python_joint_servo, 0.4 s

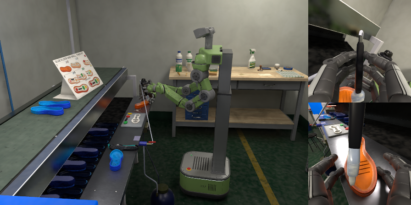R joints 15 -2 49 49 101 -102 39, 606 -95 31, 36 86 -35, 92 -39 0, 103, tips 18 -57 146, 18 62 147, -18 46 147, -18 -45 147. L joints -24 -26 62 77 21 -33 110, 617 -71 184, 86 -50 -8, -44 -81 39, 9, tips 18 13 145, 18 -12 145, -18 -14 146, -18 13 146. Torso joints 578. Base. Camera -46 2258 869, 22 -92 -33, -97 -23 -1
right.servo_j([0.259, -0.033, 0.847, 0.851, 1.756, -1.777, 0.687])
right.gripper.move(0.103)
right.move_thumb(0.018, -0.057, 0.146)
right.move_index(0.018, 0.062, 0.147)
right.move_middle(-0.018, 0.046, 0.147)
right.move_ring(-0.018, -0.045, 0.147)
left.servo_j([-0.424, -0.447, 1.080, 1.346, 0.365, -0.583, 1.918])
left.gripper.move(0.009)
left.move_thumb(0.018, 0.013, 0.145)
left.move_index(0.018, -0.012, 0.145)
left.move_middle(-0.018, -0.014, 0.146)
left.move_ring(-0.018, 0.013, 0.146)
torso.move(0.578)
base.move(0.000, 0.000, 0.000)

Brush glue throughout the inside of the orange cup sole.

right.servo_j([0.259, -0.036, 0.854, 0.850, 1.756, -1.778, 0.690])
right.move_middle(-0.018, 0.045, 0.147)
right.move_ring(-0.018, -0.043, 0.147)
left.servo_j([-0.259, -0.385, 1.093, 1.352, 0.619, -0.735, 1.645])
left.gripper.move(0.000)
left.move_thumb(0.018, -0.010, 0.133)
left.move_index(0.018, 0.021, 0.125)
left.move_middle(-0.018, 0.019, 0.127)
left.move_ring(-0.018, -0.019, 0.127)
torso.move(0.576)
base.move(0.000, 0.000, -0.001)
